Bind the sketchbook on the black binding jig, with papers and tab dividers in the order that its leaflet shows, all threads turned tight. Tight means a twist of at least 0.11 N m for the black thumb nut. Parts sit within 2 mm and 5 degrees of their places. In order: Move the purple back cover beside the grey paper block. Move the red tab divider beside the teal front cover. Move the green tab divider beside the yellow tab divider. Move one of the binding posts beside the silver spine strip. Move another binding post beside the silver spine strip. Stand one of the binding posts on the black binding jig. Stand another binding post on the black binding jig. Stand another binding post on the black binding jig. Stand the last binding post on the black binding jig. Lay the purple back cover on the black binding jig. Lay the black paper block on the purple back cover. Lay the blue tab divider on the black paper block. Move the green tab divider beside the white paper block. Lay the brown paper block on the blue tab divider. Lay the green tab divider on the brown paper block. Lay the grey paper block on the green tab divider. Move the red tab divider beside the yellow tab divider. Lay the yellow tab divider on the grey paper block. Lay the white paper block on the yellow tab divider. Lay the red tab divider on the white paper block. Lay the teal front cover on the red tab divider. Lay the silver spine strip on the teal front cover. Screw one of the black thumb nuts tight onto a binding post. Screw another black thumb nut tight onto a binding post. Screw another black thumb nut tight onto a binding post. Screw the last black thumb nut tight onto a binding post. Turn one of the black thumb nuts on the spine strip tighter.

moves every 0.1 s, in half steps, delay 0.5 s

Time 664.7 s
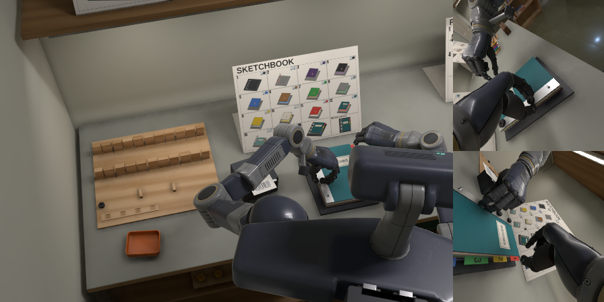C550 R595829523470583547415455525009t515530624i515564626m506544574r490540566l479539560e634801419 L561838497500600500400500493015t515468625i524439625m506437625r490460566l479461559e481791445

L502498500500586500500r500500497l501499498
L502498498500582500500t499479491i498513495l501499498
L501496496500550500500t495479492m500508496r500500497l501499498
Lt493481492m500506497r500500497l500500498
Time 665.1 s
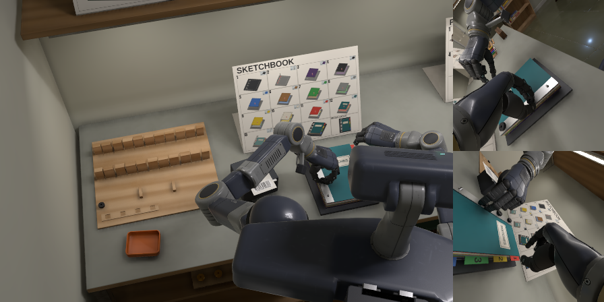C550 R595829523470583547415455525009t515530624i515564626m506544574r490540566l479539560e634801419 L561838497500600500400500507012t516465623i524439625m506438625r490460564l479460557e484788448

L498496498502502500500t492481492i498510496l500500498
Lt492482493i499509497r500499497l500500498
Lt492483493i499508497l500499498
hold
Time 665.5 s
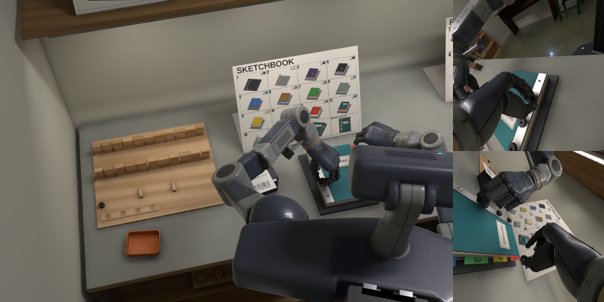C550 R595829523470583547415454525009t515530624i515564626m506544574r490540566l479539560e634801419 L562838498500600500421500561009t522464623i523440625m506440624r490460561l479460555e496782458

Lt492484494i498507498m500509496r499499499
L502498500
hold
Lt492485493r500498499
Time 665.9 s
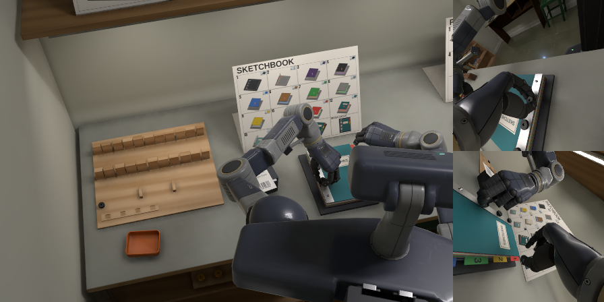C550 R595829523470583547415455525009t515530624i515564626m506544574r490540566l479539560e634801419 L562838498500600500423500563009t520464623i524441624m506438624r490460558l479459552e496782458

Lt491486494i499506497
Li499506498
Lt495493498i500503499m500504498r499500500
Lt501500500i500500501m500501500r500501500
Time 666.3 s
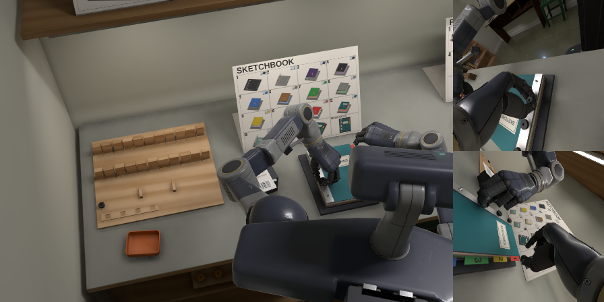C550 R595829523470583547415454525009t515530624i515564626m506544574r490540566l479539560e634801419 L562838498500600500422500563009t519464623i523441625m506438625r490459557l479458551e497782458

Lt500501500i500498500m500499500
Lt500502500i499497500m500497500
L500498498t498503500i499497500m500496500
Lt499502500
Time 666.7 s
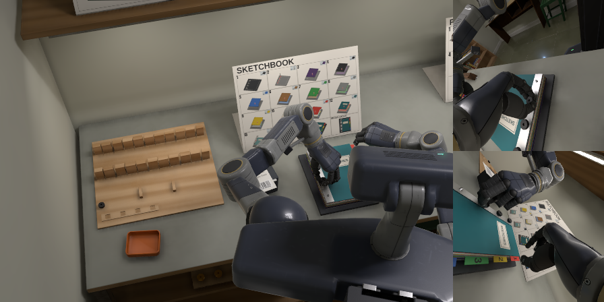C550 R595829523470583547415455525009t515530624i515564626m506544574r490540566l479539560e634801419 L562838498500600500422500563010t518465623i524441625m506438625r490457556l478458551e497782458

Lt499501500i500499500m501500500
Lm500502500
hold
hold
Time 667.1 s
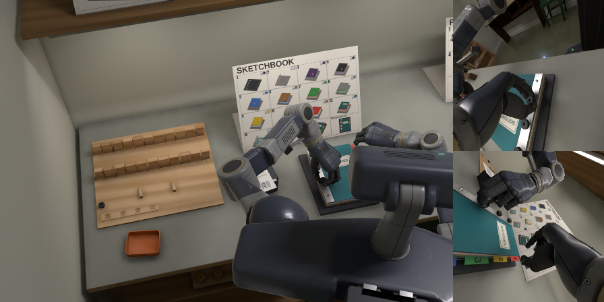C550 R595829523470583547415454525009t515530624i515564626m506544574r490540566l479539560e634801419 L562838498500600500423500563016t519467624i523438625m506435625r490458556l478458551e497782458

hold
hold
hold
hold
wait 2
